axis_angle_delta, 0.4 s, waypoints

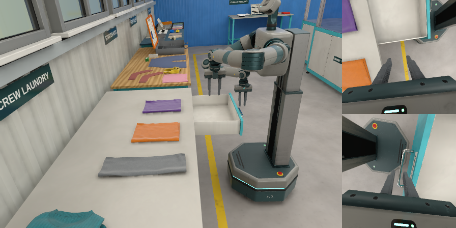R 195 -58 770, -1 0 -100, 100 0 -1, 27. L 461 257 1012, 0 -9 -100, -100 0 0, 50. Base. Camera 645 1744 1632, 7 -89 -46, -100 -4 -6

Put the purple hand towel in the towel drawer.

right position: 2.6 -0.3 4.0; rotation: -0.01 1.00 -0.04 9.1
left position: 1.6 -0.5 -0.5
base: 0.0 0.0 0.0
